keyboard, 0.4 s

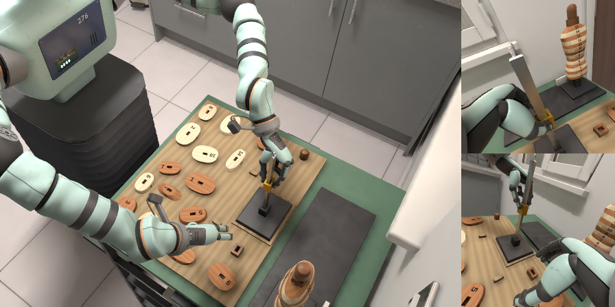R -56 849 384, 3 89 45, 100 0 -6, 68, tips 13 -1 105, 18 79 106, 4 80 105. L 87 803 486, -23 90 -38, -86 0 51, 6, tips 15 -26 104, 14 -51 106, 5 -37 53. Base. Camera 983, 0 82 57, 100 1 0

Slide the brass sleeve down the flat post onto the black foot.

R> x1 L> a2 f74 w1 x6 thumb -1 0 0
